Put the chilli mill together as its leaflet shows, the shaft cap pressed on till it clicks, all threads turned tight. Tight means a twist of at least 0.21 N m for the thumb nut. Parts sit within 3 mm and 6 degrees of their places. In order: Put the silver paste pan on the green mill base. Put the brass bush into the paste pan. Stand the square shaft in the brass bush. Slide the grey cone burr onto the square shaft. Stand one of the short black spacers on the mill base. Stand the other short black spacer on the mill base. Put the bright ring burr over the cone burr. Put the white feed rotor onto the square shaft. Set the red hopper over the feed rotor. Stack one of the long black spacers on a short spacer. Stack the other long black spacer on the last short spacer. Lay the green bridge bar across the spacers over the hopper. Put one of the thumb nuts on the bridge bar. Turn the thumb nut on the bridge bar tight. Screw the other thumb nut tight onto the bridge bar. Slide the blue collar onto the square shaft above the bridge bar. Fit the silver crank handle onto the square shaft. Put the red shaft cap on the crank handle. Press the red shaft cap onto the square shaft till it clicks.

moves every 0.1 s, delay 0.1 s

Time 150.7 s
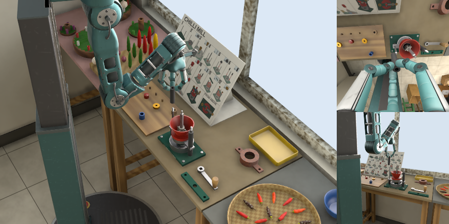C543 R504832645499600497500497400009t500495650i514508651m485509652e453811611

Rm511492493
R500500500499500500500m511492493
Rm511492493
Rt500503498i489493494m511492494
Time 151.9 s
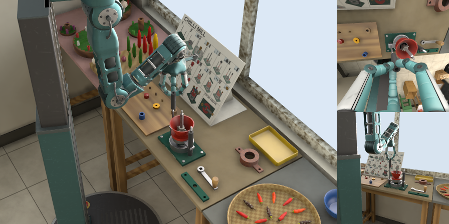C543 R505837644499599487500487401009t500495651i514508651m485509651e453811611

R500503500i489492494m511492494
Ri489492494m511491494
Ri489492494m511491494
Ri489492494m511491494
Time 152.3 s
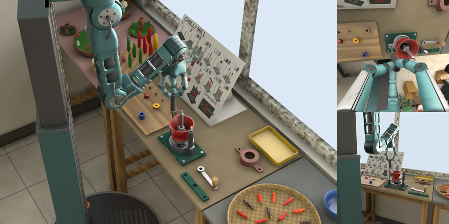C543 R505838644499599487500487401009t500495651i514508651m485509651e452811611

R500501500500499500500i489492494m511491494
R499508500500495500500i489492494m511491494
R498516500501489500500i489492494m511491494
R498523499501485499500i489492494m511491494
R498528499501482499500t500506497i489494495m511494495
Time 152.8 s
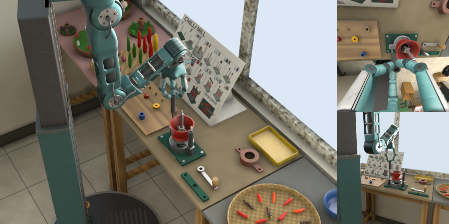C543 R504841644500599488508488401009t500495651i514508651m485509651e451811611

R498529499501481500500t500503499i493496497m507496497
R498528499500481500500
R498526499500483500500i492496496
R498522499500486500500t500503497i491495495m509495495
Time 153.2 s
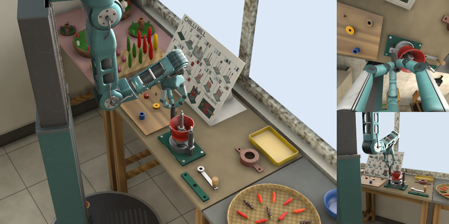C543 R503853644504599489534489407009t500496651i515508652m485509652e448811610

R499517499500491500500t500504497i490494495m510494495
R500513499500495500500t500502499i494496497m506497497
R500507499t500501500i498499499m502499499
Rt500500501i501500500m499500500
